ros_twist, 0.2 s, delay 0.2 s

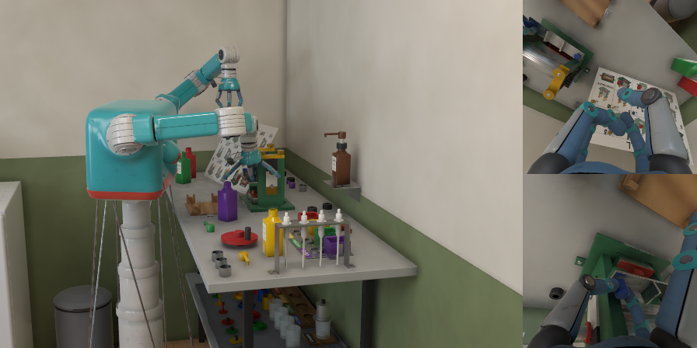R 410 100 114, 7 23 -97, 8 97 24, 12, tips 0 6 116, 99 0 105, 0 31 125, -98 0 107. L 308 348 346, 0 0 -100, -100 -9 0, 33, tips 0 22 123, -15 0 95, 0 -24 123, -29 0 123. Base. Camera 512 -2303 646, -3 98 -21, 100 3 0

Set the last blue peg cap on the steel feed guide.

right_twist: {linear: {x: 0.000, y: 0.000, z: 0.000}, angular: {x: 0.00, y: 0.00, z: 0.00}}
right_gripper: {position: 0.024}
right_thumb: {thumb_x: 0.000, thumb_y: 0.000, thumb_z: 0.000}
right_index: {index_x: 0.000, index_y: 0.000, index_z: 0.000}
right_middle: {middle_x: 0.000, middle_y: 0.020, middle_z: -0.001}
right_ring: {ring_x: 0.000, ring_y: 0.000, ring_z: 0.000}
left_twist: {linear: {x: 0.000, y: 0.000, z: 0.000}, angular: {x: 0.00, y: 0.00, z: 0.00}}
left_gripper: {position: 0.032}
left_thumb: {thumb_x: 0.000, thumb_y: 0.000, thumb_z: 0.000}
left_index: {index_x: 0.000, index_y: 0.000, index_z: 0.000}
left_middle: {middle_x: 0.000, middle_y: 0.000, middle_z: 0.000}
left_ring: {ring_x: 0.000, ring_y: 0.000, ring_z: 0.000}
cmd_vel: {linear: {x: 0.000, y: 0.000}, angular: {z: 0.00}}
